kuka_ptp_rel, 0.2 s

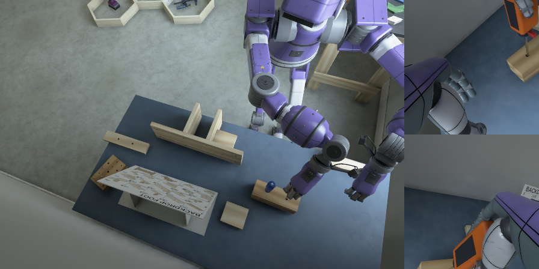R joints 118 -1 -92 55 53 -93 102, 666 2 245, 9 3 -100, 69 -72 5, 31, tips -7 20 120, 17 63 123, 6 70 125, -15 70 122. L joints 107 43 -73 84 73 -73 18, 611 189 228, -15 6 -99, -92 36 16, 44, tips 15 -17 124, 21 -76 125, 4 -76 126, -13 -77 122. Torso joints 424. Base. Camera 891 -244 1194, -40 -12 -91, -12 99 -8

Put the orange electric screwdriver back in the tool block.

R: PTP_REL {A1 -0.76, A2 0.34, A3 -0.04, A4 0.44, A5 -0.44, A6 0.77, A7 0.24}
R: GRIP(16.0)
L: GRIP(43.7)
